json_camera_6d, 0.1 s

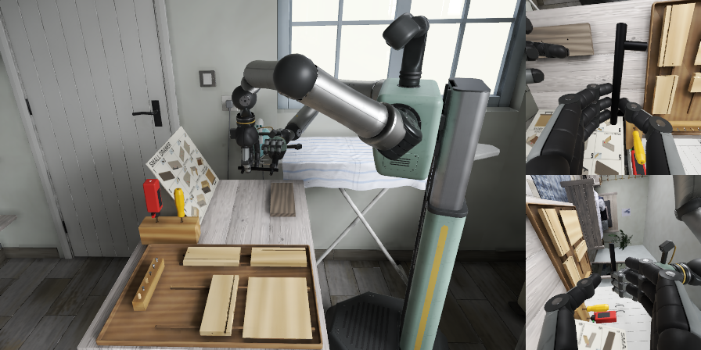R 33 -59 1269, -18 41 -89, -3 -91 -41, 36, tips 0 -28 145, 23 26 147, 0 26 147, -23 26 147. L -46 -29 1192, 5 88 47, -17 47 -87, 7, tips 0 15 145, 23 -10 146, 0 -9 147, -23 -9 146. Base. Camera 725, -2 -91 -42
{"right": {"position": [0.033, -0.059, 1.269], "rotation": [0.984, 0.050, -0.170, -0.026, -0.910, -0.414], "gripper": 0.036, "thumb": [0.000, -0.028, 0.145], "index": [0.023, 0.026, 0.147], "middle": [0.000, 0.026, 0.147], "ring": [-0.023, 0.026, 0.147]}, "left": {"position": [-0.046, -0.029, 1.192], "rotation": [0.984, 0.040, -0.172, -0.171, 0.469, -0.867], "gripper": 0.007, "thumb": [0.000, 0.015, 0.145], "index": [0.023, -0.010, 0.146], "middle": [0.000, -0.009, 0.147], "ring": [-0.023, -0.009, 0.146]}, "base": [0.000, 0.000, 0.000]}

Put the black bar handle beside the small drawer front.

{"right": {"position": [0.033, -0.052, 1.257], "rotation": [0.986, 0.045, -0.163, -0.027, -0.910, -0.414], "gripper": 0.036, "thumb": [0.000, -0.027, 0.145], "index": [0.023, 0.025, 0.146], "middle": [0.000, 0.025, 0.146], "ring": [-0.023, 0.025, 0.146]}, "left": {"position": [-0.046, -0.029, 1.191], "rotation": [0.984, 0.036, -0.175, -0.171, 0.475, -0.863], "gripper": 0.000, "thumb": [0.000, 0.001, 0.138], "index": [0.023, -0.003, 0.144], "middle": [0.000, 0.001, 0.142], "ring": [-0.023, -0.002, 0.143]}, "base": [0.000, 0.000, 0.000]}
